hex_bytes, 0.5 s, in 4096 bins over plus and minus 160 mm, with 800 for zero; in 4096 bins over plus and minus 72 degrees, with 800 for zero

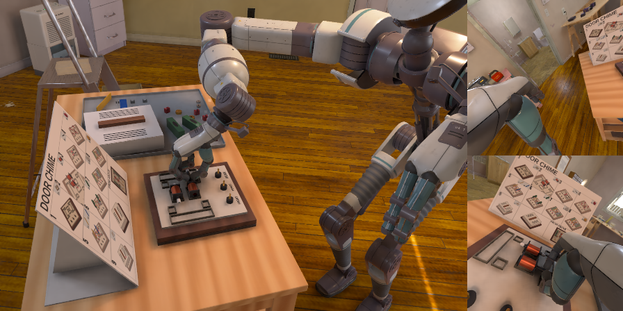R -93 690 867, -6 99 -9, -97 -8 -23, 0, tips 24 46 134, 27 69 136, 9 55 79. L 325 437 494, 0 100 0, 72 0 70, 119, tips 22 14 152, 30 -130 154, 6 -130 154. Base. Camera 732, 3 57 82, 100 -5 0

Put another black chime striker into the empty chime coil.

8C57EF8197FF80080EFF6800800800800800800800800800800800800800800800000800800800800800800800800800800800800
